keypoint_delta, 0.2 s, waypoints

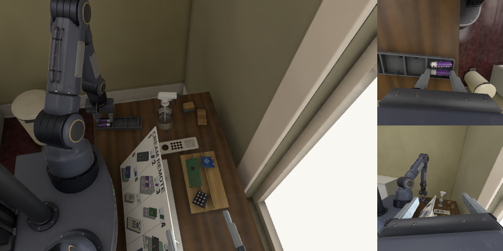R 64 582 144, -26 10 96, 93 -22 28, 110. L -296 1040 712, 0 100 0, -100 0 -8, 49. Base. Camera 1069, 6 83 56, 100 -7 0

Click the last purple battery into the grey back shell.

R500500500500500500500500500 L499496500512499501490499500 B500500500
